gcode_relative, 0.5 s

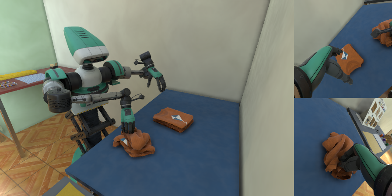R 531 2 52, 0 0 -100, 87 -50 0, 0, tips 16 38 125, 22 51 126, 4 48 126, -12 47 122, -27 49 109. L 463 272 229, 0 0 -100, -100 0 0, 96, tips 15 12 123, 21 -106 124, 4 -106 125, -12 -107 122, -28 -104 102. Base. Camera 1094 -450 585, -64 65 -41, 71 70 1

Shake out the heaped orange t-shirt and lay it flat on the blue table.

T1 G91 G1 X2.1 Y-1.4 Z35.4 A-0.2 B-0.4 C1.3 S0.0
